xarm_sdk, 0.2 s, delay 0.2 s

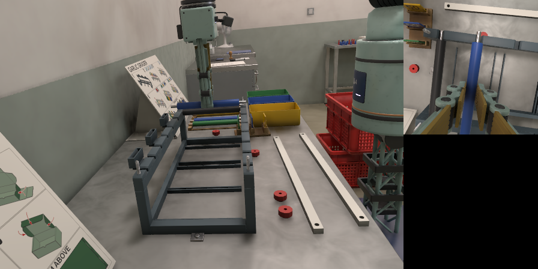R 694 424 175, -1 -2 -100, 0 100 -2, 19. Base. Camera 599 1302 372, 13 -94 -32, -99 -10 -9
arm.set_servo_cartesian([693.7, 423.9, 175.4, -178.9, -0.4, 179.9])
arm.set_gripper_position(90)
base.move(0.0, 0.0, 0.0)

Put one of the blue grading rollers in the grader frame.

arm.set_servo_cartesian([694.2, 427.0, 164.4, -179.9, -0.2, 179.9])
arm.set_gripper_position(53)
base.move(-0.1, 0.1, 0.0)
